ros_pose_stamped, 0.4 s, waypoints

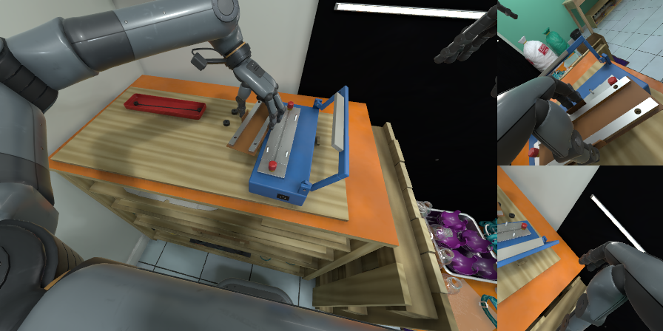R 522 -303 321, 0 0 -100, 97 26 0, 96, tips 17 -13 122, 29 106 123, 6 107 125, -18 107 121. L 523 70 160, 0 0 -100, 22 97 0, 71, tips 16 -3 124, 28 -91 125, 6 -91 124, -13 -41 58. Base. Camera 123 15 482, 59 12 -80, 19 -98 0
right_pose: {position: {x: 0.5222, y: -0.3028, z: 0.3206}, orientation: {x: 0.609, y: 0.793, z: -0.002, w: 0.001}}
right_gripper: {position: 0.0960}
right_thumb: {thumb_x: 0.0169, thumb_y: -0.0128, thumb_z: 0.1219}
right_index: {index_x: 0.0291, index_y: 0.1060, index_z: 0.1235}
right_middle: {middle_x: 0.0056, middle_y: 0.1070, middle_z: 0.1246}
right_ring: {ring_x: -0.0180, ring_y: 0.1069, ring_z: 0.1211}
left_pose: {position: {x: 0.5231, y: 0.0704, z: 0.1599}, orientation: {x: -0.113, y: -0.994, z: -0.002, w: 0.000}}
left_gripper: {position: 0.0710}
left_thumb: {thumb_x: 0.0163, thumb_y: -0.0033, thumb_z: 0.1239}
left_index: {index_x: 0.0276, index_y: -0.0908, index_z: 0.1252}
left_middle: {middle_x: 0.0056, middle_y: -0.0907, middle_z: 0.1245}
left_ring: {ring_x: -0.0134, ring_y: -0.0411, ring_z: 0.0578}
base: {forward: 0.0000, left: 0.0000, turn_left: 0.000}

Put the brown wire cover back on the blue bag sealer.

right_pose: {position: {x: 0.5222, y: -0.3031, z: 0.3203}, orientation: {x: 0.612, y: 0.791, z: -0.003, w: 0.001}}
right_thumb: {thumb_x: 0.0168, thumb_y: -0.0127, thumb_z: 0.1219}
right_index: {index_x: 0.0291, index_y: 0.1059, index_z: 0.1235}
right_ring: {ring_x: -0.0180, ring_y: 0.1068, ring_z: 0.1211}
left_pose: {position: {x: 0.5529, y: -0.0013, z: 0.1314}, orientation: {x: -0.056, y: -0.998, z: 0.001, w: -0.002}}
left_gripper: {position: 0.0567}
left_thumb: {thumb_x: 0.0177, thumb_y: -0.0187, thumb_z: 0.1236}
left_index: {index_x: 0.0266, index_y: -0.0832, index_z: 0.1258}
left_middle: {middle_x: 0.0056, middle_y: -0.0812, middle_z: 0.1235}
left_ring: {ring_x: -0.0132, ring_y: -0.0411, ring_z: 0.0576}
